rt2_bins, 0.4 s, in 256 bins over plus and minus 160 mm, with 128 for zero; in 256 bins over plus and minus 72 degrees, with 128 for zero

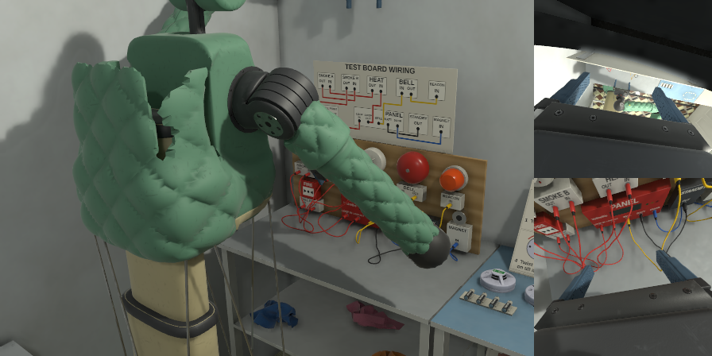R 604 -26 244, 55 0 -83, 0 -100 0, 110. L 882 35 813, 0 0 -100, 0 -100 0, 110. Camera -861 -1030 921, 70 63 -34, 65 -76 -6

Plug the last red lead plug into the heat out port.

0 71 122 138 128 131 128 0 128 128 128 128 128 128 0
